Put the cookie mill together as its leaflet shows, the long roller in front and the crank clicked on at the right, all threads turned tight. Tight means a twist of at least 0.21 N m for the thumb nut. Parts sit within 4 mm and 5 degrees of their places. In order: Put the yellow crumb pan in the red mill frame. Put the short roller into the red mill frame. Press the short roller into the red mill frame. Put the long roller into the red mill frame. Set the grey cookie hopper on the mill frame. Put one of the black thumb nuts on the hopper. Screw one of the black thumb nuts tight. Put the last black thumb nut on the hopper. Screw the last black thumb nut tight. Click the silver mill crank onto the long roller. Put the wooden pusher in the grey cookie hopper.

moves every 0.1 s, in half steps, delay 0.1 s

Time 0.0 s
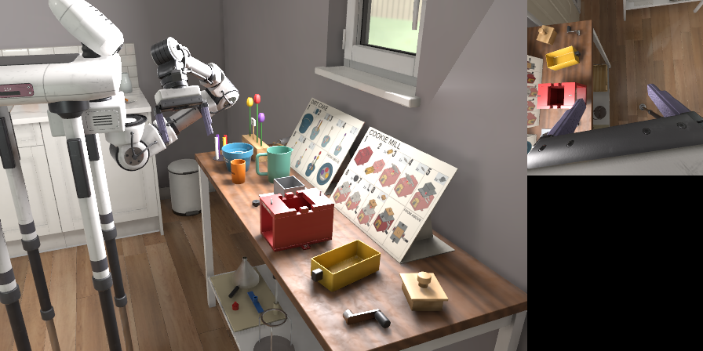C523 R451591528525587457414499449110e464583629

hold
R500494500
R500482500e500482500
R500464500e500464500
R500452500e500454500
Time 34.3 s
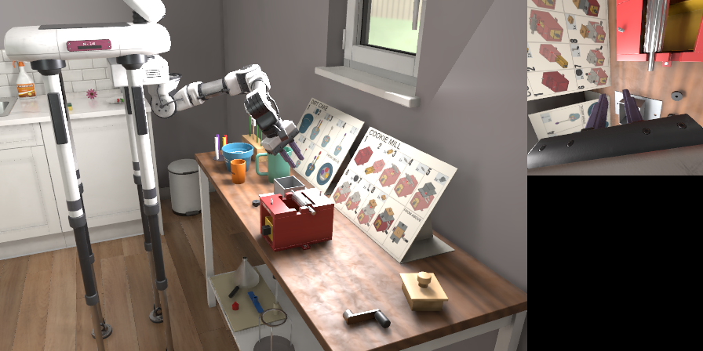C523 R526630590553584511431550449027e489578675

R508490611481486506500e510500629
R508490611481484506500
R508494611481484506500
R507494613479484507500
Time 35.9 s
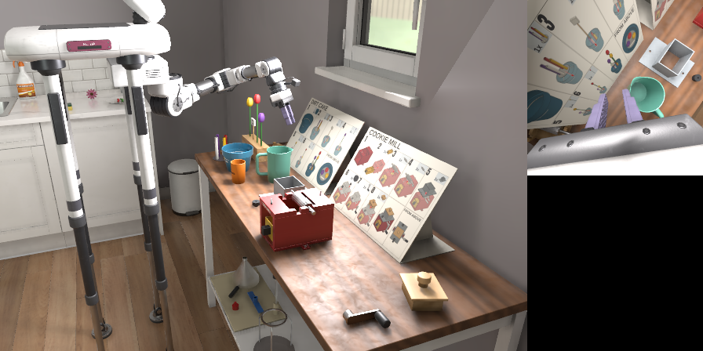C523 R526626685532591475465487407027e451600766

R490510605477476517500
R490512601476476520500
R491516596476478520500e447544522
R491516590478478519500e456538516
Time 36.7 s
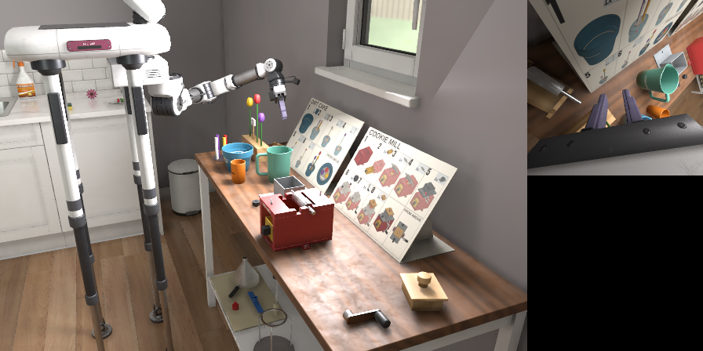C523 R522633723518586453506451413027e430615775

R493530559479478525500
R492532557479478525500
R492538555479478523500
R492548549480478523500
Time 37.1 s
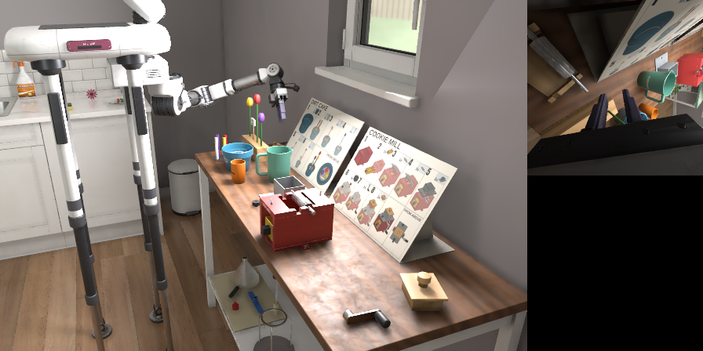C523 R520640736512580441529441425027e426620775

R491564533482482522500
R491574514486486520500
R492570500490490512500
R492556493495494507500
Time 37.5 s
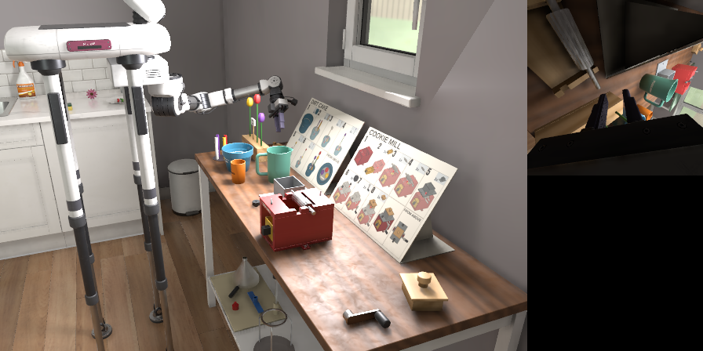C523 R518655740508574434545438436027e424628774

R497530495
R500510498
R500500500500500500500
hold
R498504500
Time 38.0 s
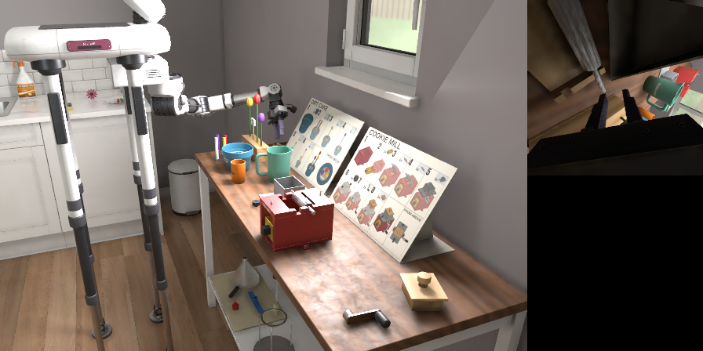C523 R517659739507574433547438437027e423630774

R498524500
R498546498
R501556494
R501554487500498500500
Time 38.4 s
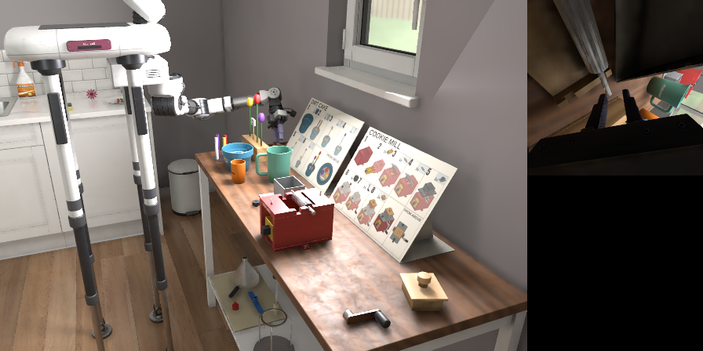C523 R517667739507574433547438437027e422634773

R503544485
R503534485
R502518489
R501506496
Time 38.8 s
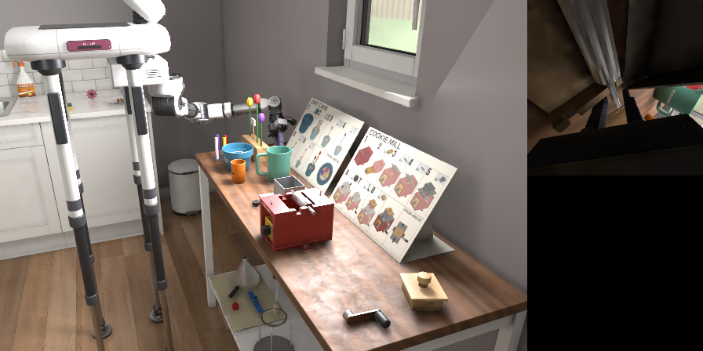C523 R518674736508574433548438437027e422638771

hold
hold
R500500500500500500473
hold
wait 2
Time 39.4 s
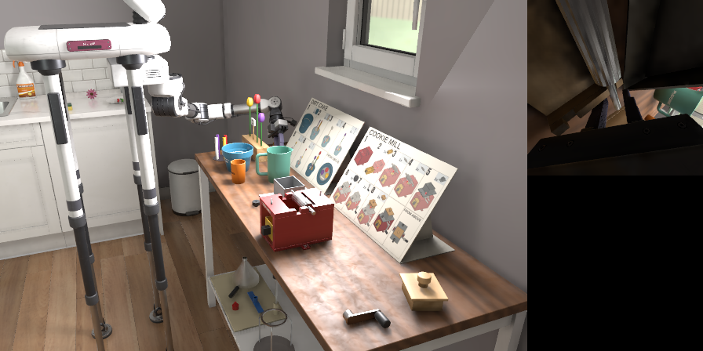C523 R518674736508574433548438437016e422638771

hold
hold
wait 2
R500474500
R500448500500498502500e501482506
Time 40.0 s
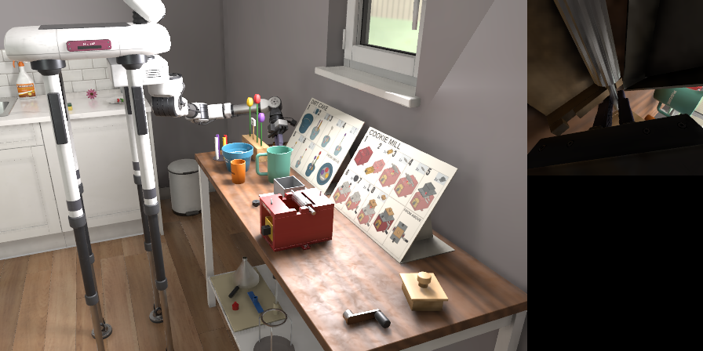C523 R518674736508574433548438437011e422637772

R500424500503490505500
R502412502504482509500
R502414502505476513500
R504424501506472517500
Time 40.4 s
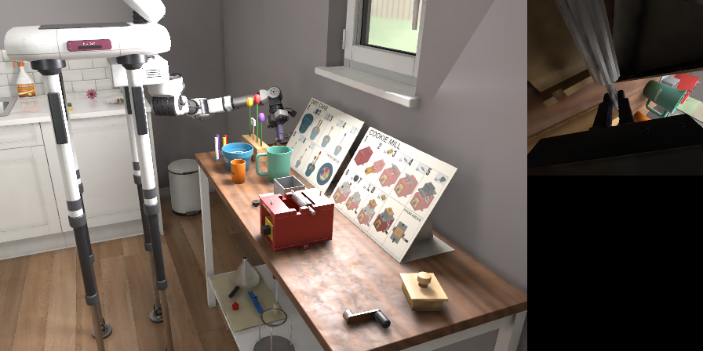C523 R518658736509576435557443441011e423628774

R504430501506472517500
R504432501506472517500
R504434499508470517500
R504434499508470519500
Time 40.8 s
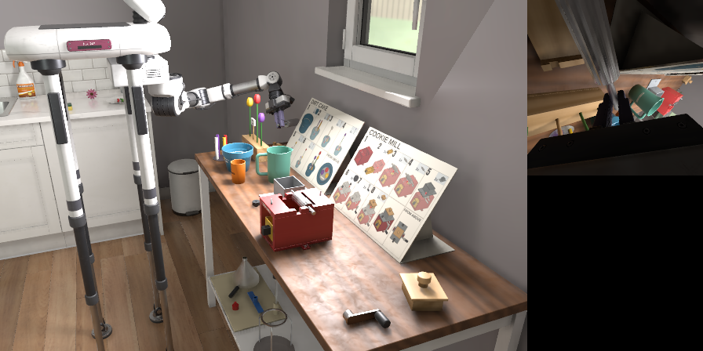C523 R519645736511579440574453452011e423620776

R502434502506472519500
R502434502506472517500
R502434502508472517500
R502434502508472517500e509442496
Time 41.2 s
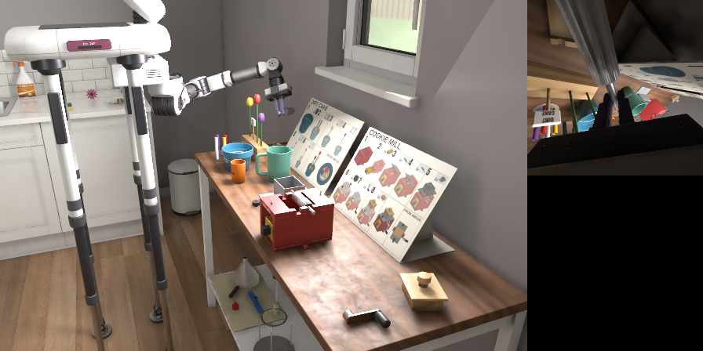C523 R519629736512584447590468471011e425603777

R502436500508472517500e511444493
R502442502508474517500
R502452502505480513500
R500464500504486509500
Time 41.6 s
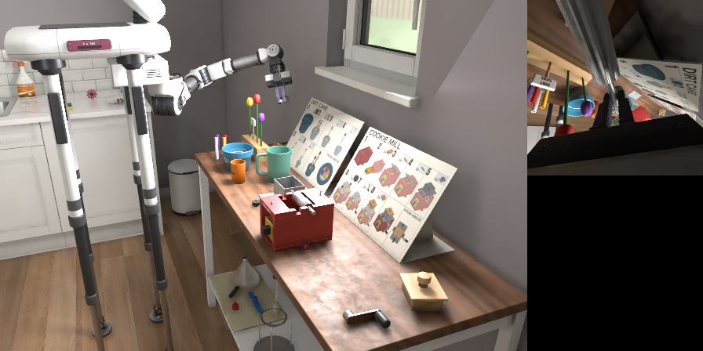C523 R520616736511588453598481488011e428592775

R500480502503492505500
hold
hold
hold
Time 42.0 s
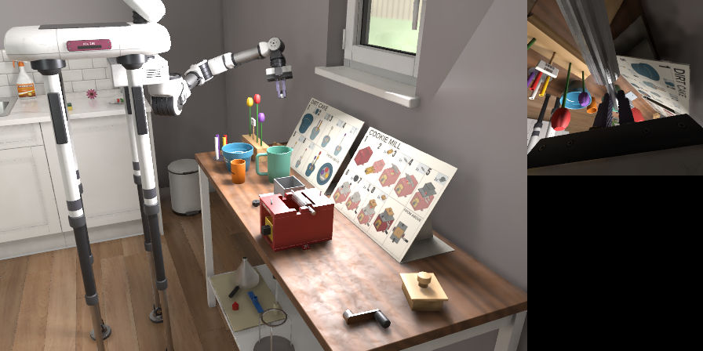C523 R520613736510588454599485493011e428590775

B500499500
R500498500504500499500 B499498500
B498496500
B497493500
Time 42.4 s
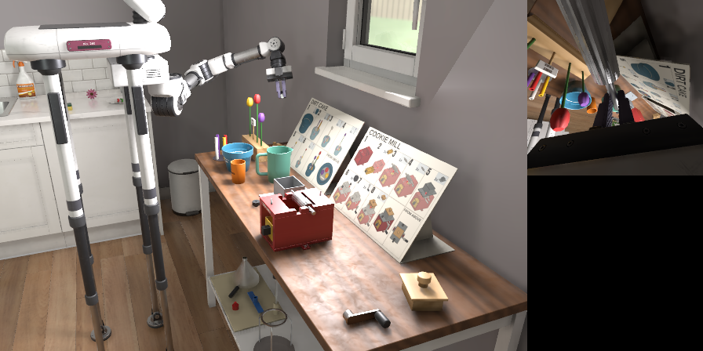C523 R520613735511589455599485493011e428590774

B497490500
B496488500
B495486500
B494484500
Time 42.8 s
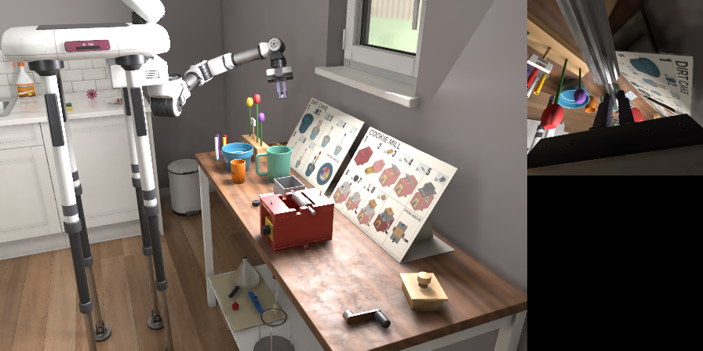C523 R520613730511589455599485493011e428590768

B493482500
B493479500
B492477500
B491475500
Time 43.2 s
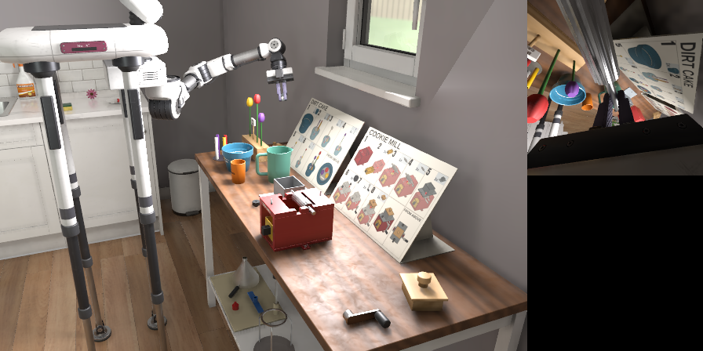C523 R521613721511589455599485493011e429590759

B490473500
B490471500
B489470500
B488468501
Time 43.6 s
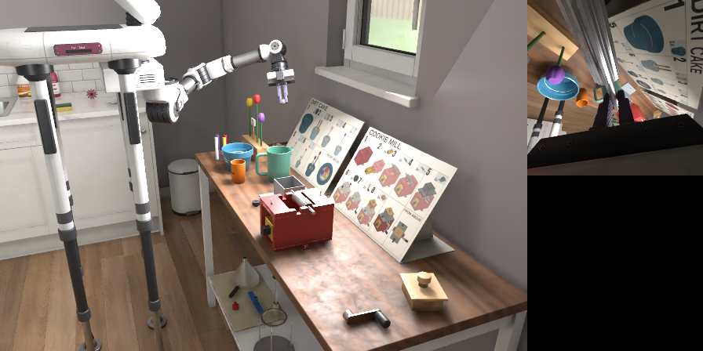C523 R521613708511589455599485493011e429590746

B488466501
B487464500
B487462500
B486461500
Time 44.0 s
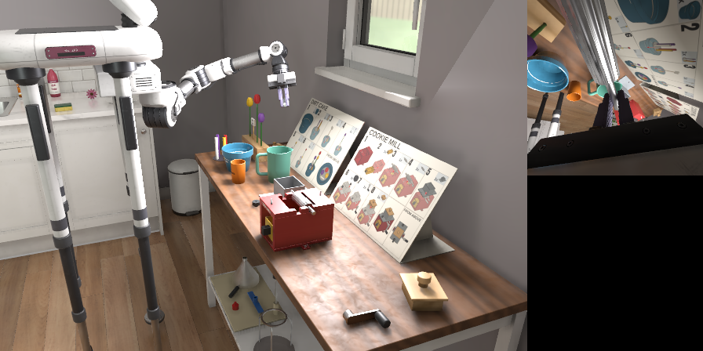C523 R522613692511589455599485493011e430590730

B486460500
B485459500
B485458500
B484457500
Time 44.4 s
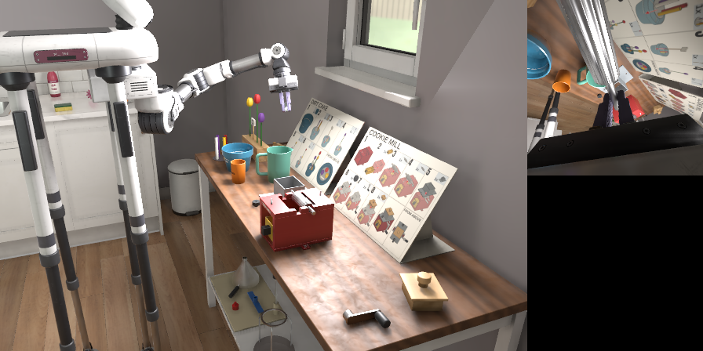C523 R522613673511589455599485493011e430590712

B484456500
B484455501
B484454500
B483454500
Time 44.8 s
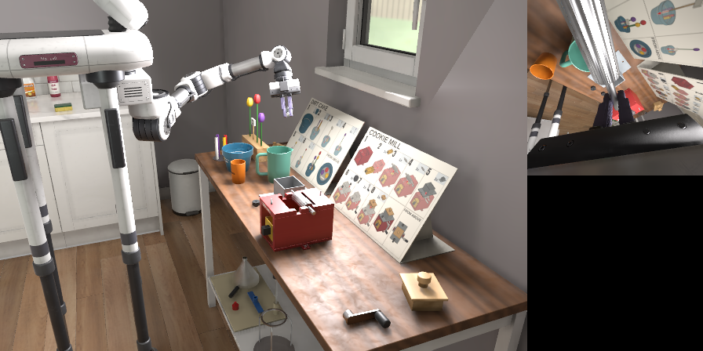C523 R523613656511589455599485493011e431590696

B483454500
B483453501
B483453500
B483453500
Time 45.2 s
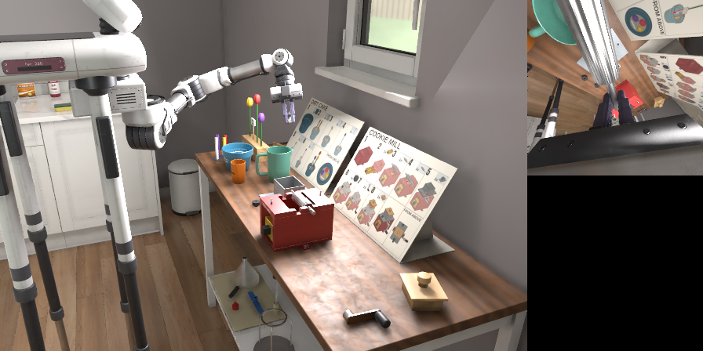C523 R524613632511589455599485493011e431590670

B483453500
B483453500
B484454500
B484454500
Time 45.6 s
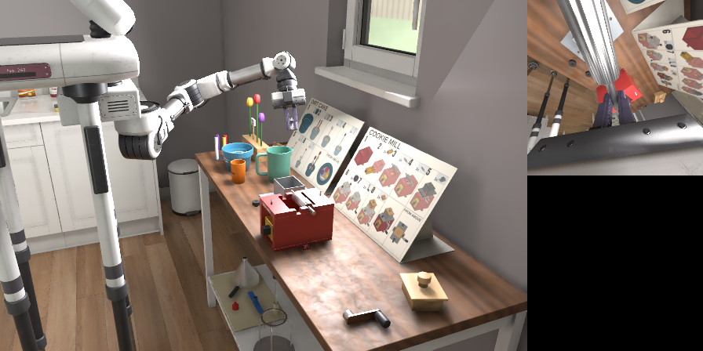C523 R524613610511589455599485493011e432590648

B484455501
B484456501
B484456500
B484457500
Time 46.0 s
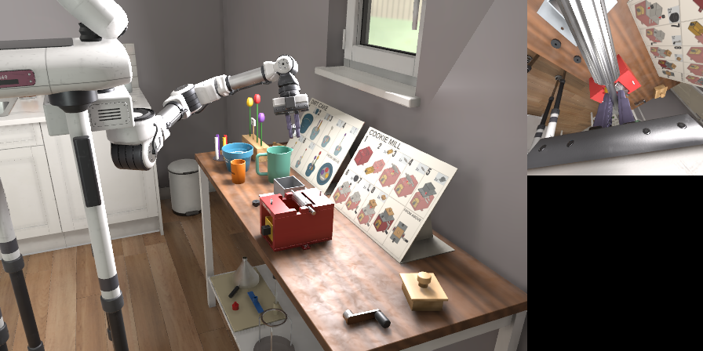C523 R525613590511589455599485494011e433590628

B485458500
B486459500
B486461500
B486462500
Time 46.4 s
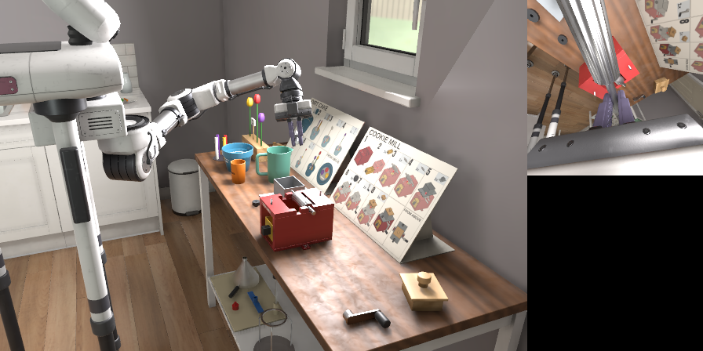C523 R526613572511589455599485494011e434590610

B487464500
B487465500
B488467500
B489468500
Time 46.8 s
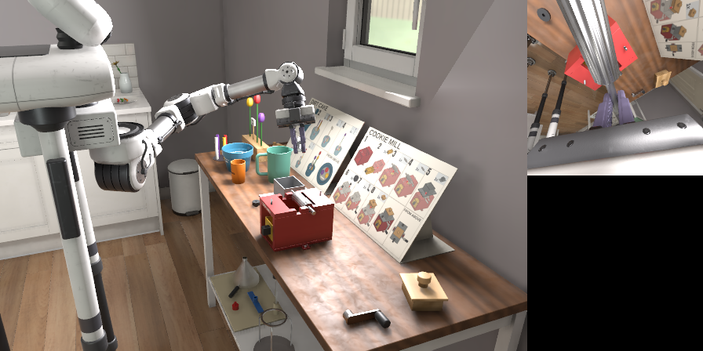C523 R526613556511589455599485494011e434590593

B489470500
B490472501
B491474501
B491476500
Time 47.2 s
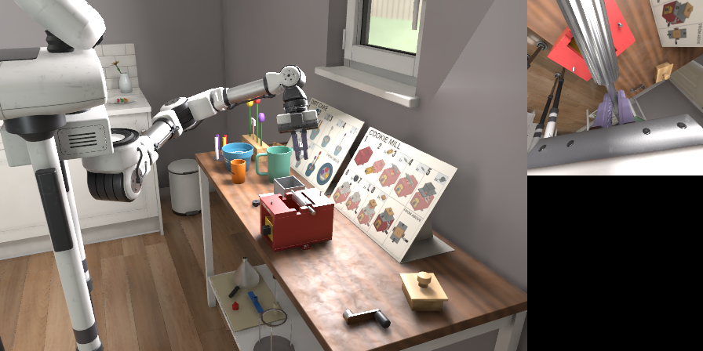C523 R527613543511589455599485494011e435590581

B492478500
B493480500
B494483500
B494485500
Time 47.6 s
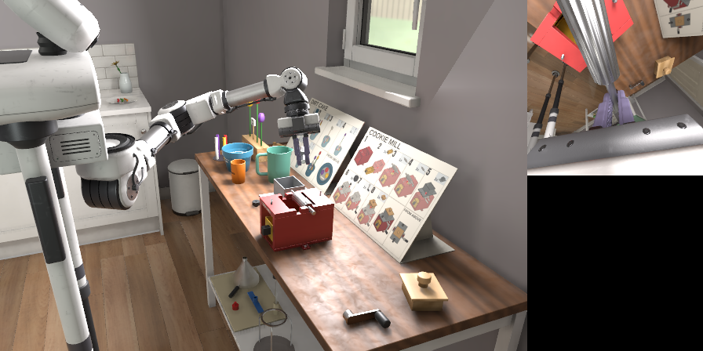C523 R527613534511589455599485494011e435590571

B495487500
B496489500
B497492500
B498494500
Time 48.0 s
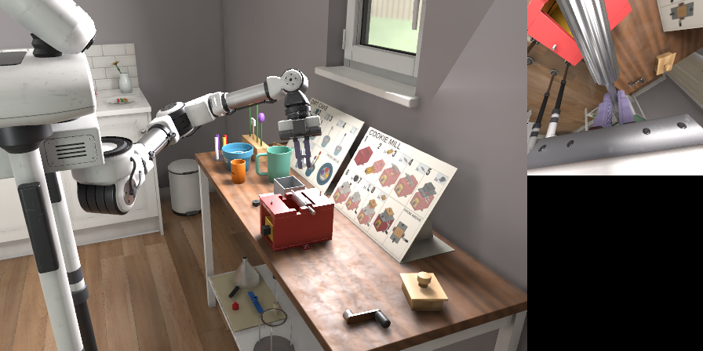C523 R527613528511589455599485494011e435590566

hold
hold
hold
R500512500503492503500
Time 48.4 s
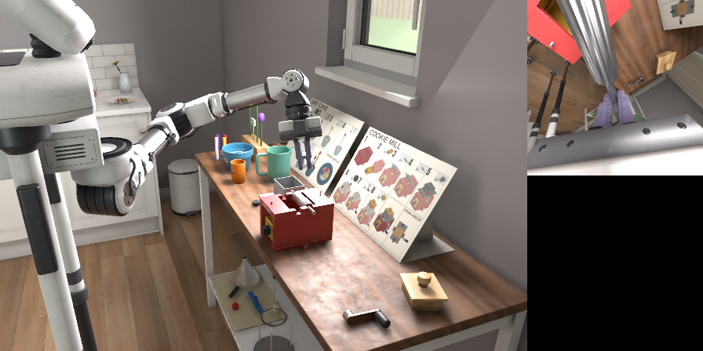C523 R527613528511589455599485494011e435590566

R500528498505484505500
R500544500506480507500
R498554502506476509500
R500558500507472511500
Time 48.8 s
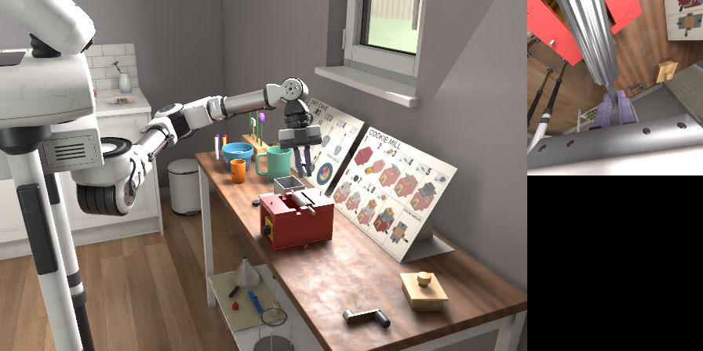C523 R527622528512590459599490508011e433591566

R500558500507470511500
R498554500507472511500
R498550500507474511500
R500540500506480509500
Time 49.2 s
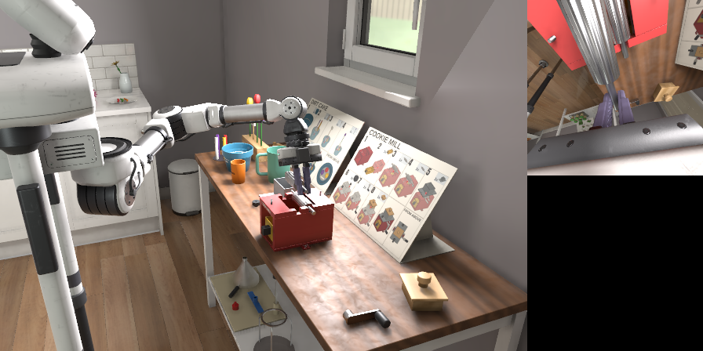C523 R527634527513593465596498528011e431592567

R500530500505484505500
R498514500
R498504500502498502500
hold
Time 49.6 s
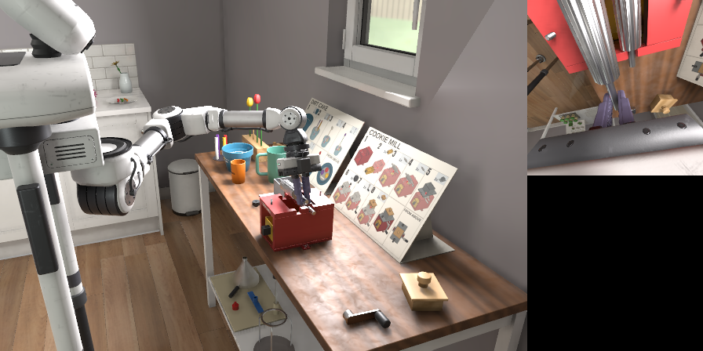C523 R527639527513593467594499535011e431592567

hold
R502518508505498503500
R503536512507498505500
R502536508
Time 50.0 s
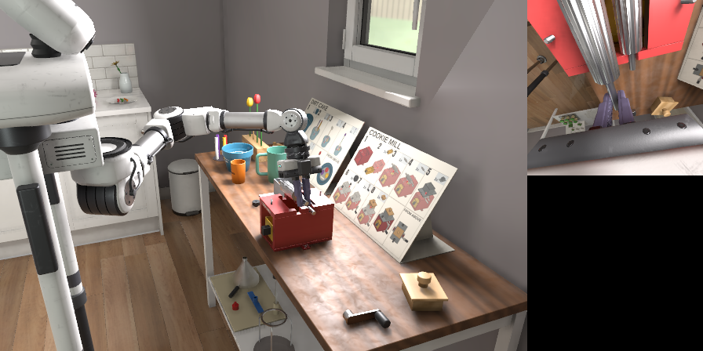C523 R528643529512594469594500535011e432593567

R501528504505500503500
R498520500
R498516500e500516502
R498510500502500500500e498516502
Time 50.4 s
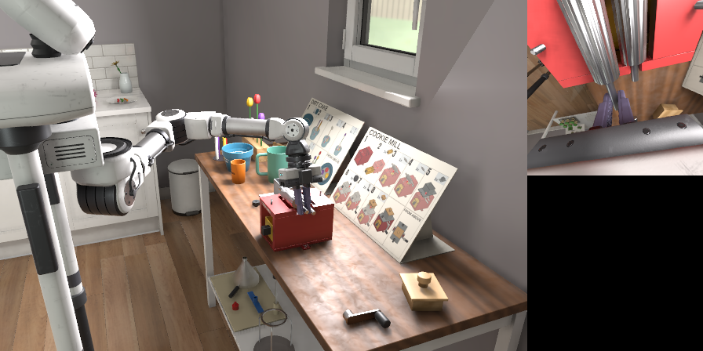C523 R528648529511595470594501535011e433594567

Re498502500
hold
hold
R502506500
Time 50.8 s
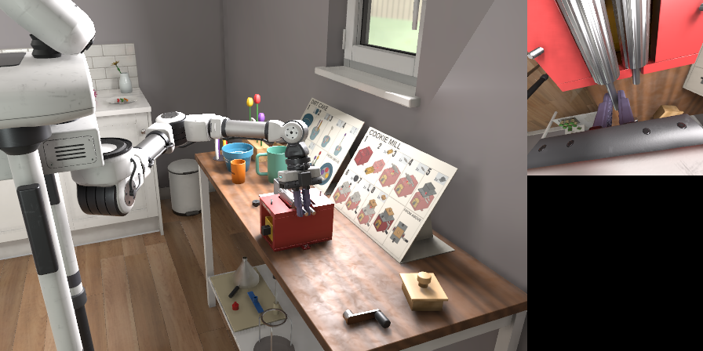C523 R527649529511595470594500535011e432596567

R502516500
R502520500
R502520498
hold
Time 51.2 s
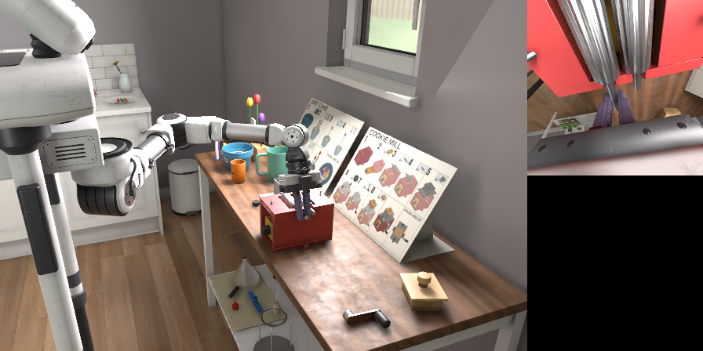C523 R528653529511595471594500535011e433598567

R500504498
hold
hold
R502502498498500498519
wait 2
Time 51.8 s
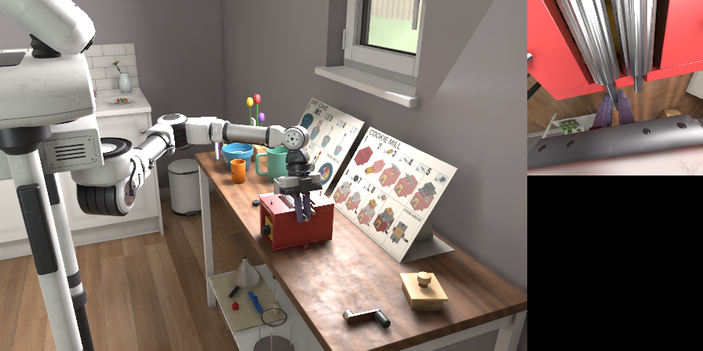C523 R528653529511595471594500535011e433598567

hold
R500500500498500500500
hold
hold
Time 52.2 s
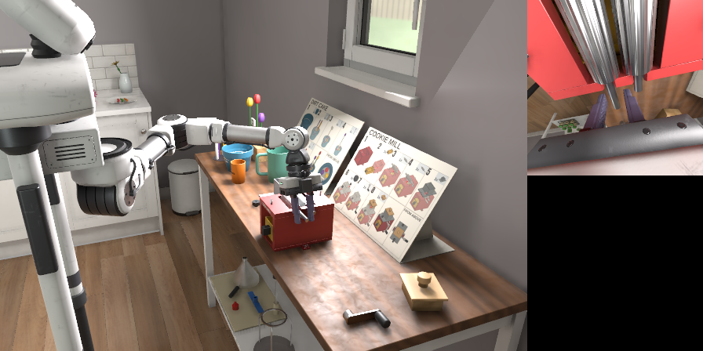C523 R528653529511595470594500535030e433598567

hold
R500472500
R499444504
R497430521505508493500
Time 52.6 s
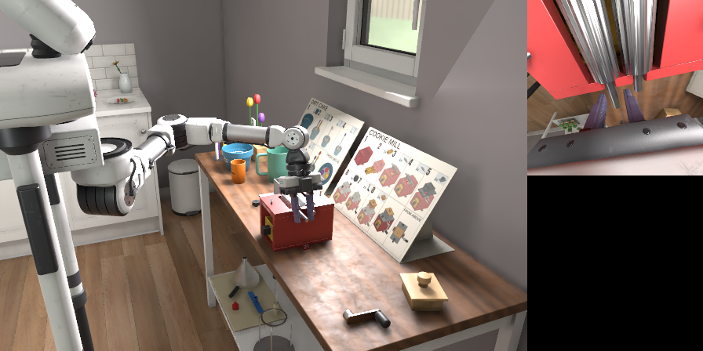C523 R528650529511595470594500535030e433595567

R497434540510518488500
R498450554515526484500
R497468562516528482540
R496480564516528480540
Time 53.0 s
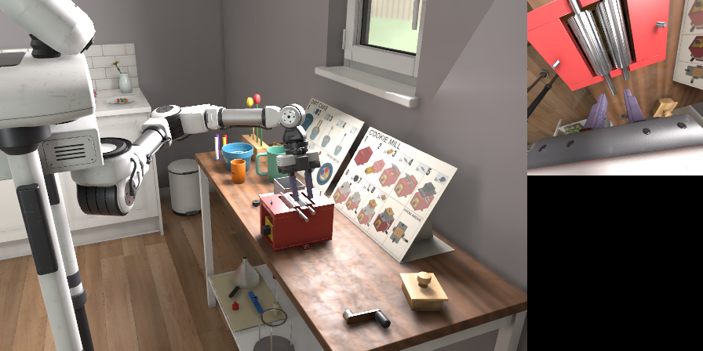C523 R527637538516596476597489521030e428591568

R496486564516528482540
R496492564519528484540
R496496564519528484540
R496500564519528484540
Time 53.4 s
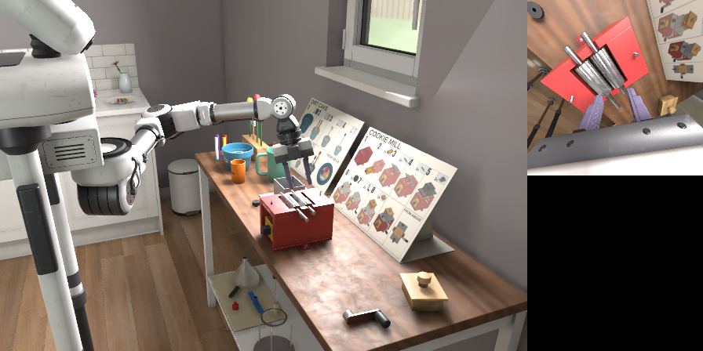C523 R526635552525596484597475498057e421592569

R494504567521528485540
R496508566524528487537
R496512566524528489500
R496514566524526489500
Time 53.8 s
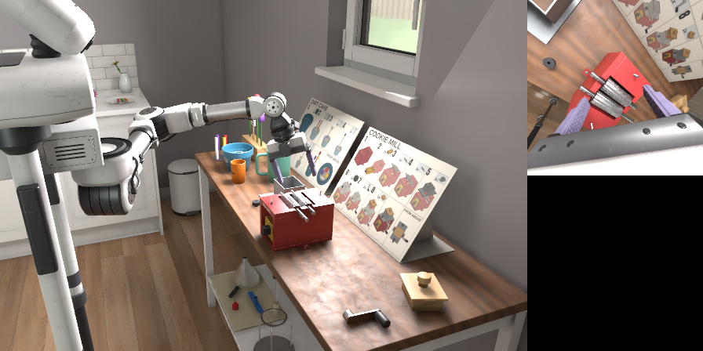C523 R526635564531595492592468477102e417594569

R494516567525526490500
R494518565525526490500
R494518565525526490500
R496518564527526492500
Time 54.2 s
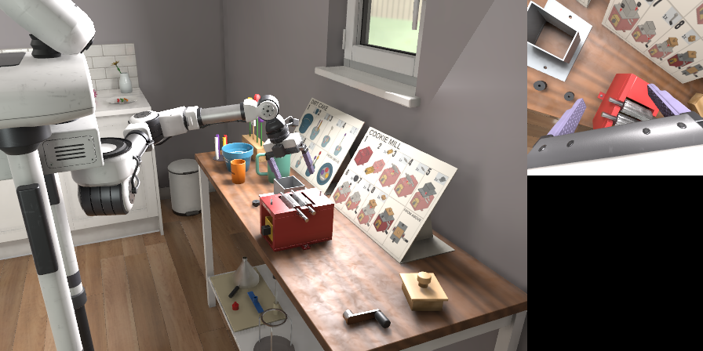C523 R524639580539592503581468450110e411598570

R496518566527526492500
R496518564526526490500
R496518564526526490500
R494518565527526492500
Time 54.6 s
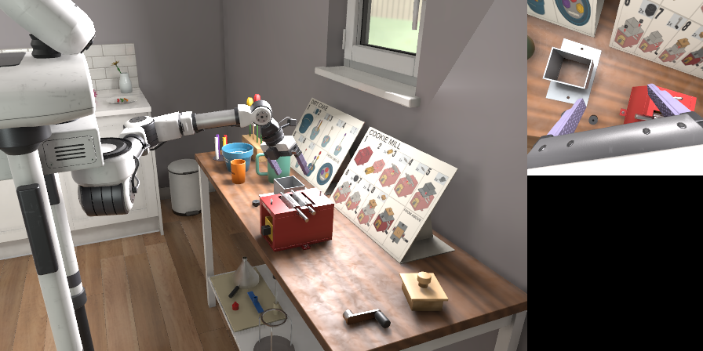C523 R523643594546588513567475430110e407602570

R496518564525526492500
R496516564525526490500
R496516564526526490500
R495516561526524490500
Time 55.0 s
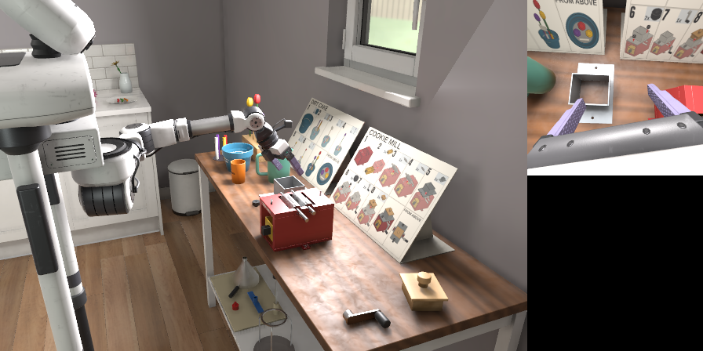C523 R522647608555582519550486414110e403608570

R498514556523522491500
R498512546519520494500
R498508535515514495500
R498504519507508496500
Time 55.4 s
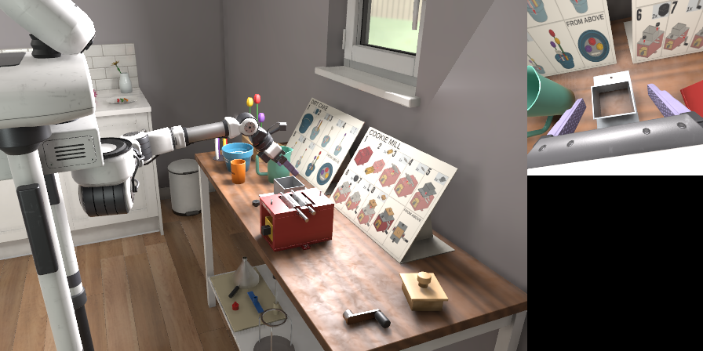C523 R522650619562575522535498406110e402613570

hold
R500500500
hold
R502504502
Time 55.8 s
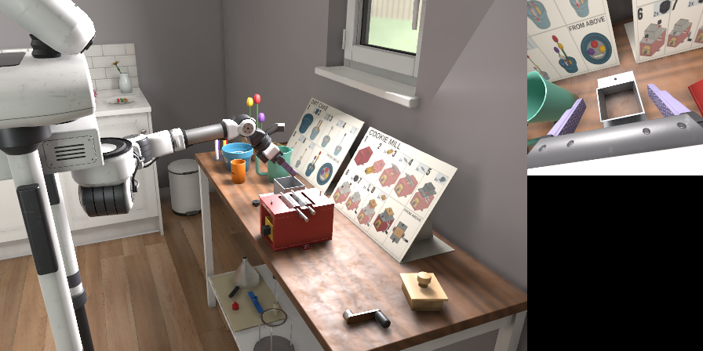C523 R522650621563574522533500406110e402613569

R509524502500498500500
R515544503500496500500
R515552503500496500500
R511550504
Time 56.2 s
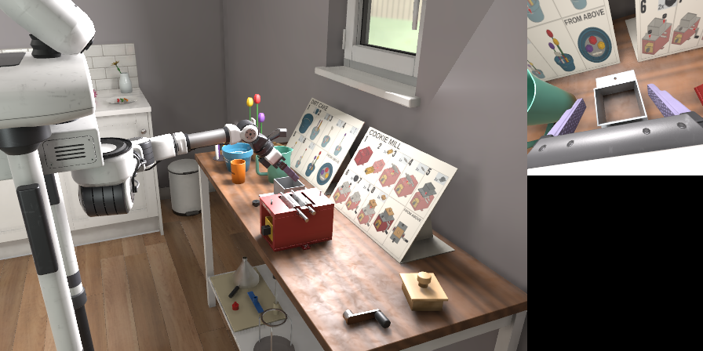C523 R524658621563574523535500406110e405617569

R509544502
R505538503
R502538502
R502538502
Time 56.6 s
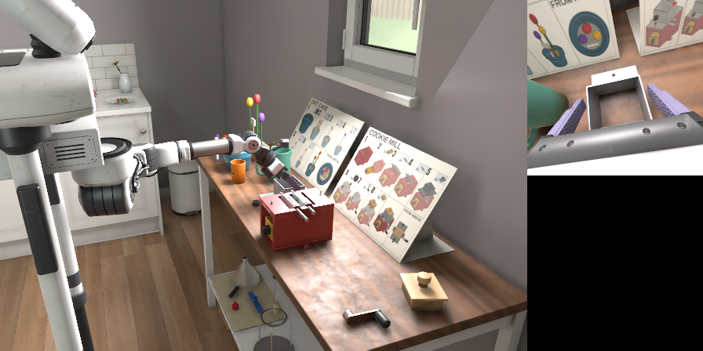C523 R525667622563574523535500406110e406621569

R504536501
R504532501
R502520500
hold
